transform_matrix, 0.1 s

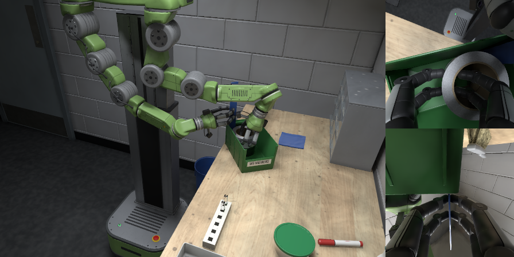R -41 468 170, -64 75 17, -76 -64 -6, 0, tips 18 -7 146, 18 6 146, -18 6 146, -18 -7 146. L 28 550 78, 4 -30 -95, -94 -32 6, 19, tips 18 20 130, 18 -15 132, -18 -18 130, -18 15 131. Camera 1104 737 794, -79 -32 -52, -38 93 1
right matrix: -0.062 -0.765 -0.641 -0.041 0.169 -0.641 0.748 0.468 -0.984 -0.061 0.169 0.170; gripper: 0.000; thumb: 0.018 -0.007 0.146; index: 0.018 0.006 0.146; middle: -0.018 0.006 0.146; ring: -0.018 -0.007 0.146
left matrix: 0.326 -0.945 0.041 0.028 -0.897 -0.322 -0.302 0.550 0.299 0.062 -0.952 0.078; gripper: 0.019; thumb: 0.018 0.020 0.130; index: 0.018 -0.015 0.132; middle: -0.018 -0.018 0.130; ring: -0.018 0.015 0.131

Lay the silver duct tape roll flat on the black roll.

right matrix: -0.063 -0.765 -0.641 -0.041 0.165 -0.641 0.749 0.468 -0.984 -0.058 0.167 0.168; index: 0.018 0.007 0.146; middle: -0.018 0.007 0.146; ring: -0.018 -0.008 0.146
left matrix: 0.323 -0.945 0.046 0.028 -0.897 -0.321 -0.302 0.550 0.300 0.057 -0.952 0.076; gripper: 0.022; thumb: 0.019 0.021 0.130; index: 0.018 -0.017 0.132; middle: -0.018 -0.019 0.130; ring: -0.018 0.016 0.131
